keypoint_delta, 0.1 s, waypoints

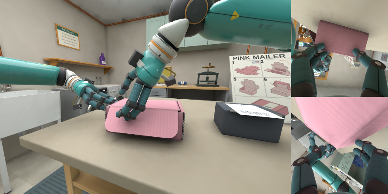R -60 63 285, -59 74 32, 21 52 -83, 74, tips 0 -45 145, 12 47 147, -12 44 146. L -118 90 365, 89 41 -23, 16 19 97, 68, tips 0 43 145, 12 -45 147, -12 -39 146. Base. Head -4 10. Camera 161, 0 18 98, 100 0 0

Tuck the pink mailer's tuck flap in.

R498486514504502501501499509t500500500i500494500m500500500 L500511499496505499498511507t500500500i500502500m500505501 B500500500 E501500
